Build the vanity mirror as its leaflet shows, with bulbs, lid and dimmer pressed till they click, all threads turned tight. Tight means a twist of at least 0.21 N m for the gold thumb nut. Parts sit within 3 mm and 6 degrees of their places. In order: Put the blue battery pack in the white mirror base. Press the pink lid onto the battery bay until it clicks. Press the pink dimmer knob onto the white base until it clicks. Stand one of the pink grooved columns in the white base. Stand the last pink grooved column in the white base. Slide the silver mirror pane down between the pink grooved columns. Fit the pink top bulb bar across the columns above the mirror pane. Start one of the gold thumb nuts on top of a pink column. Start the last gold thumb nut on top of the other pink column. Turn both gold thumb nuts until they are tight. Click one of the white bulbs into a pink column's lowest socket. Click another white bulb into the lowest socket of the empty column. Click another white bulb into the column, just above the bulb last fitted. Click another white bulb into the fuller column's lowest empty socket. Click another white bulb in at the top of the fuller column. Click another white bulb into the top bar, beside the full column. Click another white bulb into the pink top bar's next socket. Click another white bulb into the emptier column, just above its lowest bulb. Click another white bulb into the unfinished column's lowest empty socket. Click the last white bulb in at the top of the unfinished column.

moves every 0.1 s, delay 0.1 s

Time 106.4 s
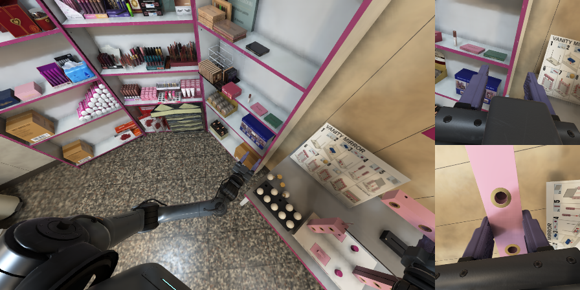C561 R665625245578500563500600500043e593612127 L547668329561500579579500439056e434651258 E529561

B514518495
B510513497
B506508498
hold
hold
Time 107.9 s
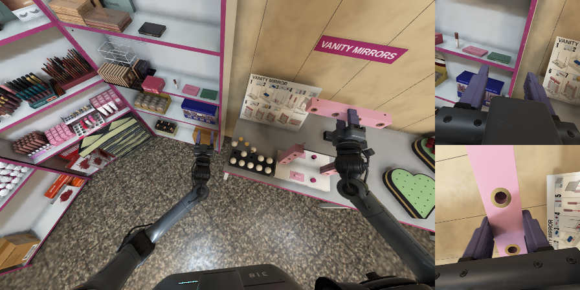C568 R624623347521500598500600500043e639610210 L479666340499500600600500501056e433649214 E491568

hold
hold
hold
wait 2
R504510488504499498500
R507521476507499497500
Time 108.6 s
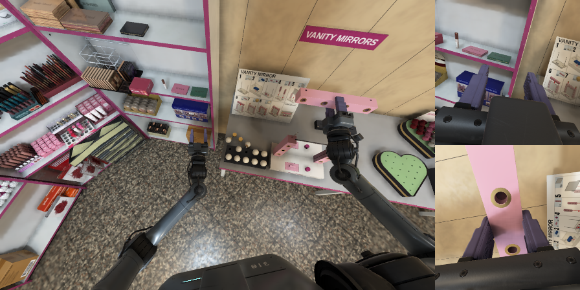C568 R622624347519497598501600503043e639611211 L477666339497500600600500503056e433649213 E490568

R507527466506499497500
R506525462505499498500
R506525460502500499500
R504525460499501501500e497493473
R503526468495501503500e500490479
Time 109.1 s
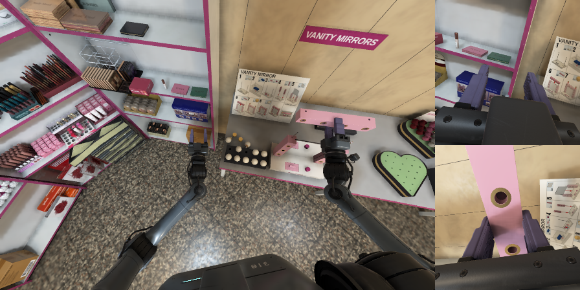C568 R625638328518491598504600508043e635611196 L477666339497500600600500503056e433649213 E490568

R504525478492501504500e500491484
R503515489
hold
R500500500500500500500
hold
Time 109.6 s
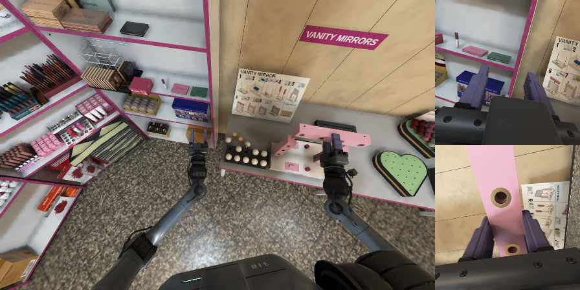C568 R626646320519500598500600500043e635609191 L477666339497500600600500503056e433649213 E490568

R500500500
R500504500500500500500
R499509500
R499511499
R499511499499500500500
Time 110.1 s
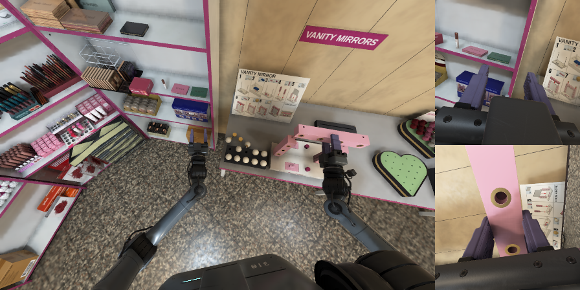C568 R626649320519500598500600500043e634611191 L477666339497500600600500503056e433649213 E490568

R500511499
R500508500
hold
hold
hold
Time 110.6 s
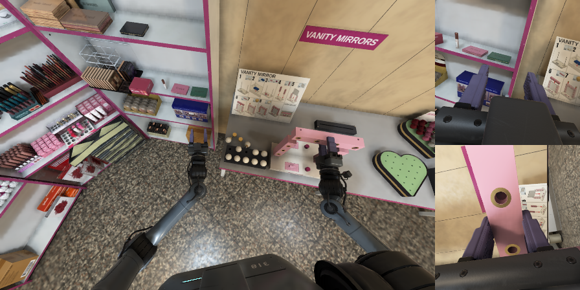C568 R626653319519501598500600499043e633612191 L477666339497500600600500503056e433649213 E490568

hold
R500507501
R500515501
R500518500
R500516500
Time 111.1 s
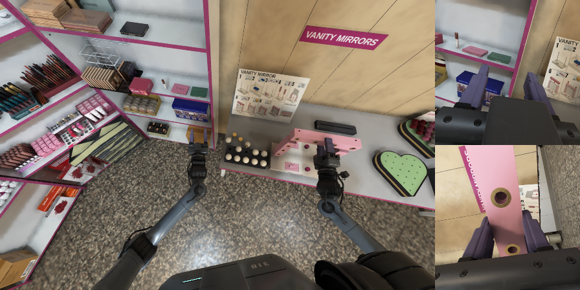C568 R626658320519501598500600499043e631616192 L477666339497500600600500503056e433649213 E490568

R501513500
R500510500
R500506500
hold
hold
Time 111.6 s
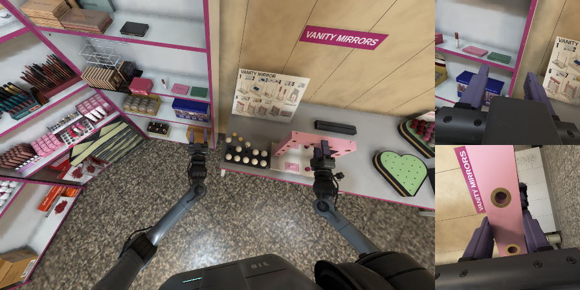C568 R626663320519500598500600500043e629619193 L477666339497500600600500503056e433649213 E490568

R500501500500500500513
hold
hold
hold
hold
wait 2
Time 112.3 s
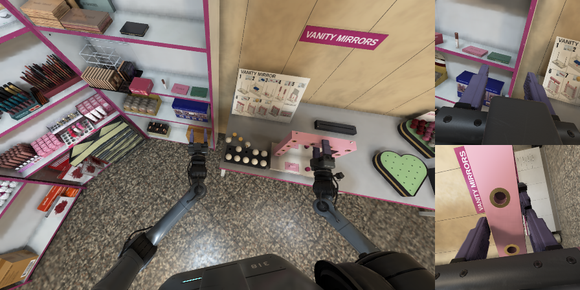C568 R626663320519500598500600500056e628619193 L477666339497500600600500503056e433649213 E490568

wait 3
R500500498
R498500486
R493502473499500502504
R480513470498500511500
R468524476497501520500e486506483
R460530482494502525500
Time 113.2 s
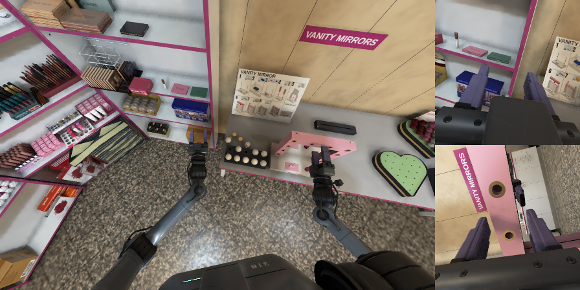C568 R618668308519507598484599496061e625618185 L477666339497500600600500503056e433649213 E490568

R456532488491503527500
R454533495488504527500
R453531503485505525500
R454528511482505523500
R454527517480506521500
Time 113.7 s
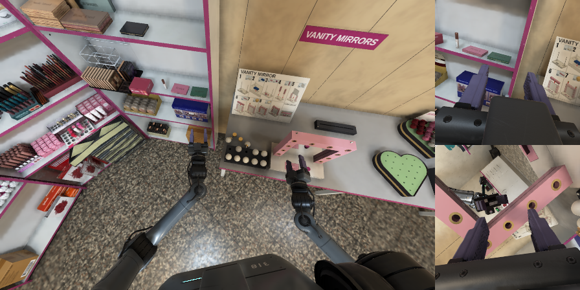C568 R595684306518535592442579481060e614628184 L477666339497500600600500503056e433649213 E490568

R457525523479507519500
R458522528478507517500
R461520531477507515500
R463519532476508513500
R464518533476509511500
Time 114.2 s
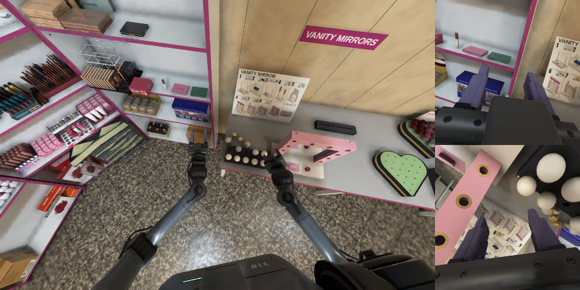C568 R572697321511573567417544466060e597645204 L477666339497500600600500503056e433649213 E490568

R464517534477509511500
R465516534478510510500
R465516534477511509500
R466517534478512508500
R466517534479514508500
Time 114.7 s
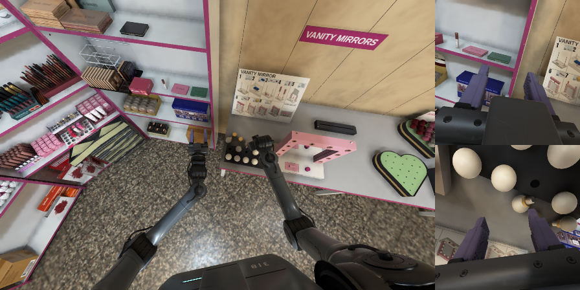C568 R552706340504596528405513471060e567649239 L477666339497500600600500503056e433649213 E490568

R469516528481515506500
R473515523484514504500
R483511514489509502500
R493504505
hold
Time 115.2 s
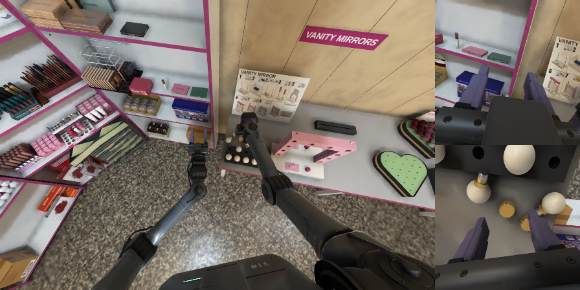C568 R539713352499600500400499491060e554636266 L477666339497500600600500503056e433649213 E490568

hold
hold
hold
R502511499500501500488 L502501498495500504504
R503522498 L504501497489499508500
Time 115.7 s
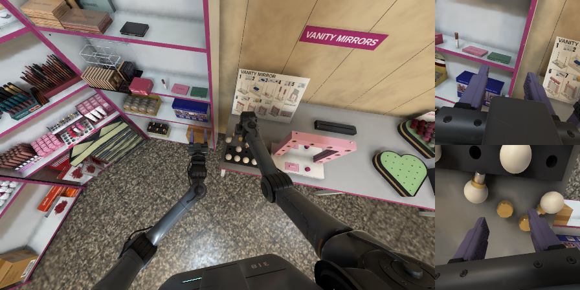C568 R539715352499600500400499492060e554636266 L477666339497503600600503503056e433649213 E490568

R502525499 L504502496486499509500
R501521501 L503503496485499509500
R500514501500500499500 L500505495484500508500
R500506500500500499460 L498506495483501508500
R500502500500500500460 L494508494483501508500
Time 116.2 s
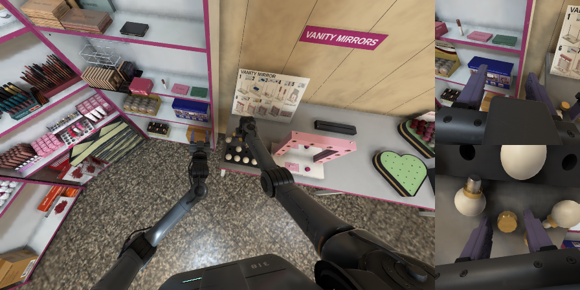C568 R540725351500600500400500492034e554633270 L478668336494531595598520500060e432649214 E490568

R500501500500500500466 L492509493483501506500
L490509493483502506500
L487509493483502506500
L484511492483502505500
L483512490483503504500
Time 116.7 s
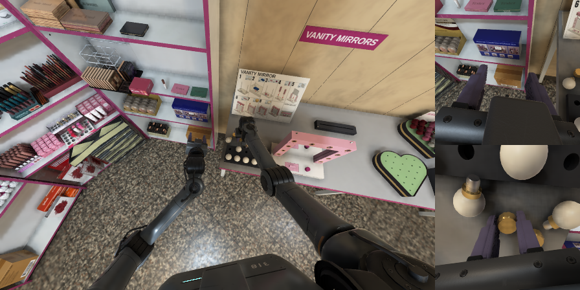C568 R540725351500600500400500492028e554633270 L472673332492559580595529488060e429648215 E490568

L481512489483504504500
R500499500 L479512489483505503500
R500491500 L477513488483506503500
R499480499501500500500 L476513486483506502500
R493469493503499497500 L475512485484507502500
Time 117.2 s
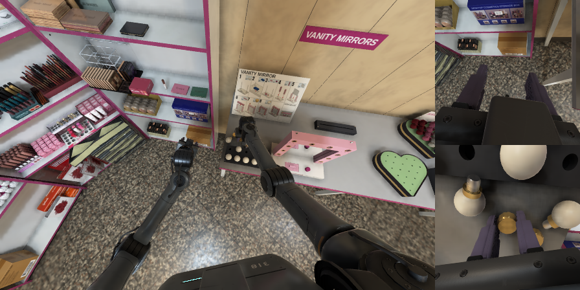C568 R539721351500600500400500492028e554635267 L460680326494581558591528470060e431649211 E490568

R486462485506499495500 L475512484484508502500
R478467473509499496500 L476512483485509502500
R475475464512498499500 L479510485488509501500
R476484460514499503500 L488506490493505500500
R480489461515500507500
